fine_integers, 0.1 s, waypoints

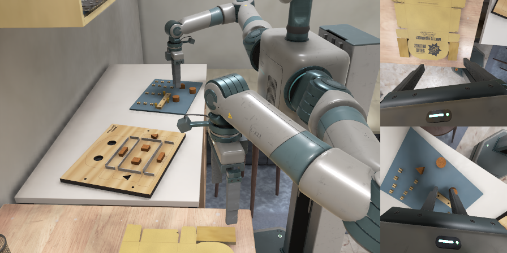R 345 -610 80, 0 1 -100, -14 99 1, 38. L 355 364 207, 0 0 -100, 0 -100 0, 128. Base. Camera 516 980 761, -12 -86 -50, -99 16 -3
34500,-60980,8033,-2169,31329,93,3803,35463,36376,20742,31382,27,-3,12800,0,0,0

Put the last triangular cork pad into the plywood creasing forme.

31865,-67944,7715,728,31408,-25,3803,35464,36464,20706,31419,28,-19,12800,-56,-24,-1
